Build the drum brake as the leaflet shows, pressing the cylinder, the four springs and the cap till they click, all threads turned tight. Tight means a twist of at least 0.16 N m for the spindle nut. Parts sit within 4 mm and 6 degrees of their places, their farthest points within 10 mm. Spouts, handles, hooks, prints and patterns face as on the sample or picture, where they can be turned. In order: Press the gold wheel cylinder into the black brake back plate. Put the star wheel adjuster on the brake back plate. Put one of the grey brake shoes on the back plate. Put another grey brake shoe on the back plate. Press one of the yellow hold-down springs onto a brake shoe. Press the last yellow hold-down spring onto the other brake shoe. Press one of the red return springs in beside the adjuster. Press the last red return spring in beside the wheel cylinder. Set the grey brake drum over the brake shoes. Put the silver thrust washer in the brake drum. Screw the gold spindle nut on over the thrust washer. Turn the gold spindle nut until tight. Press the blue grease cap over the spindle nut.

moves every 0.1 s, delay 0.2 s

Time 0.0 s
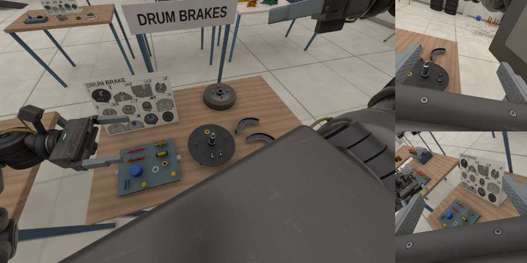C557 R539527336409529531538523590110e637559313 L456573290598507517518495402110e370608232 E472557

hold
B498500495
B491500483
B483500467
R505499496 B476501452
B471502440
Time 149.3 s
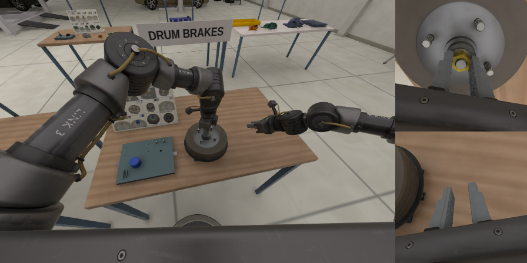C551 R570632364464572559585500553022e644560288 L512635352500600501552499585023e464537322 E499551

L501500498500557501500e501502500
L501500498500546501500
L500499498500525501500
hold
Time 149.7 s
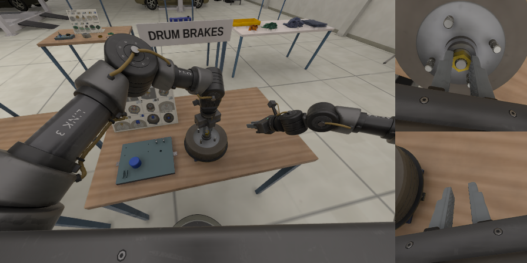C551 R570632364464572559585500553022e644560288 L512635352501600500596499528023e464538322 E499551

hold
hold
L500499498500523501500e501502500
L500499498500542501500e501502500
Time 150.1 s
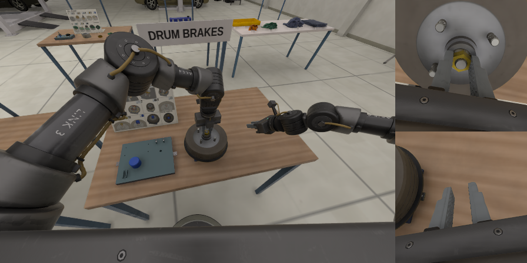C551 R569632364464572559585500553022e644560288 L512634352501600500598499521023e464537322 E499551

L500499498500535501500
L500499498500515501500
hold
hold
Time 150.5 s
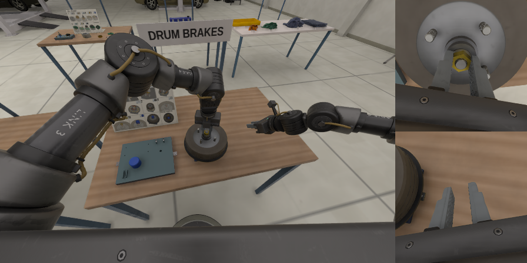C551 R569632364464572559585500553022e644560288 L512635352501600500598500480023e464537322 E499551

L500499498500523501500e500501500
L500499498500542501500e500501500
L500499498500536501500
hold
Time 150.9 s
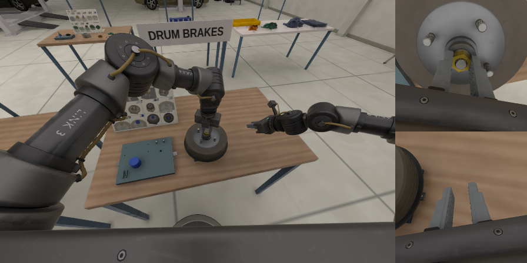C551 R569632364464572559585500553022e644560288 L513635352501600500588500453023e464538322 E499551

hold
hold
L500499498501523501500e500501500
L500499498501543500500
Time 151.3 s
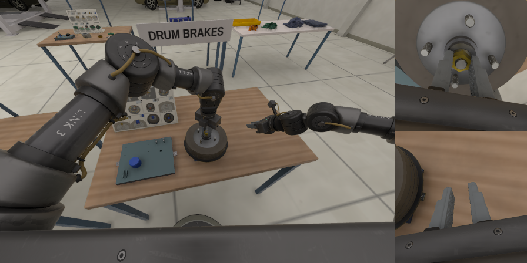C551 R569632364464572559585500553022e644560288 L513635352500600500581500441023e464538322 E499551

L499499498500536500500e500499500
L499499498500517500500
hold
hold
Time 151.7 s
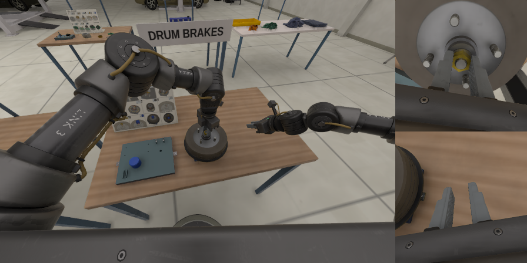C551 R569632364463572559585500553022e644560288 L512635352500600500553500415023e464538322 E499551

L500499498500504500513
hold
hold
L499500500
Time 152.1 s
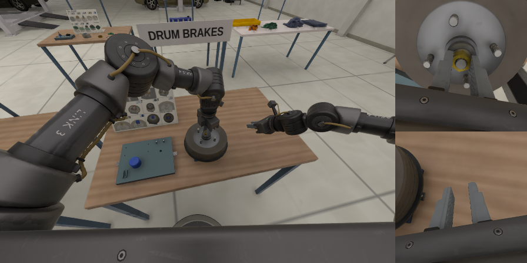C551 R569632364464572559585500553022e644560288 L513635352500600500552500414035e464538322 E499551

hold
hold
hold
hold
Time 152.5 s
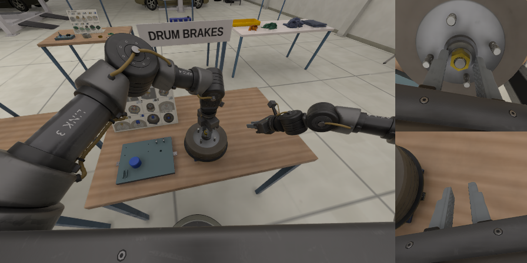C551 R569632364464572559585500553022e644560288 L513635352500600500550500413036e464538322 E499551

L500492499
L497485499500499500534
L486485496502498498500
L472490491504497495500
L458497487505495491500
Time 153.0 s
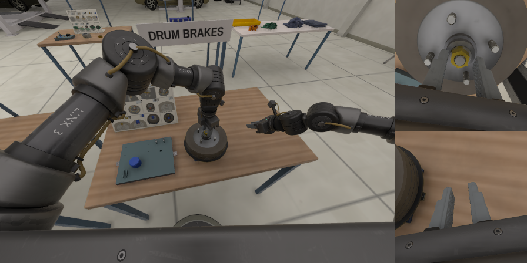C551 R569632364463572559585500553022e644560288 L512631352501600501551500414036e460534322 E499551

L450501485506494489500
L447505483506494489500
L449506482506495490500
L450507482507495491500
